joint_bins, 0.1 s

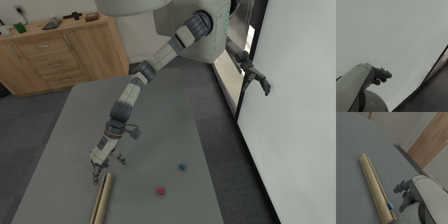R joints -49 43 77 75 30 -56 46, 55 -764 804, 8 -21 -97, -13 -97 20, 68, tips 17 -10 123, 15 102 125, 6 43 74, -10 40 66, -21 39 59. L joints -27 26 -27 120 0 -24 73, 318 19 690, 20 -76 -62, -97 -25 -1, 96, tips 15 12 123, 21 -106 124, 4 -106 125, -13 -107 122, -28 -104 102. Torso joints 471. Camera 439 -810 1365, -48 49 -72, 79 59 -13

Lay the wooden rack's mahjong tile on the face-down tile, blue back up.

129 128 130 127 129 128 119 127 129 132 128 128 127 128 128 128 128 128 128 128 128 128 128 128 128 128 128 128 128 128 255 128 128 128 128 128 128 128 128 128 128 128 128 128 128 128 128
